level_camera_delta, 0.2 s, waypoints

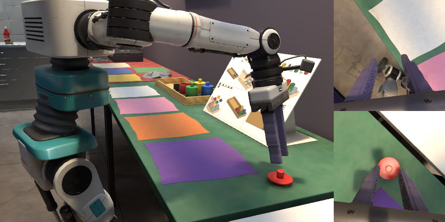R 266 291 628, 21 97 -15, -59 0 -81, 39. L -310 155 1511, 0 100 -1, 99 0 -12, 50. Base. Camera 361, 0 29 96, 100 -1 0

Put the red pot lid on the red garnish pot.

R502515499500499501500 L501500500500498500500 B500500500
